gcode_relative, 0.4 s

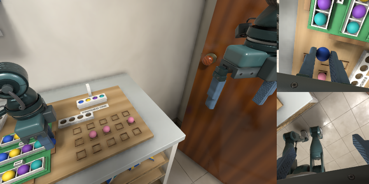R 323 -258 255, 0 0 -100, 0 -100 0, 110. L 382 224 101, 1 -1 -100, 94 35 0, 26. Base. Camera 116 -11 448, 81 -10 -58, -12 -99 0

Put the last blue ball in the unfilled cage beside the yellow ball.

T2 G91 G1 X-44.0 Y86.6 Z-6.1 A0.2 B-0.3 C0.0 S23.7
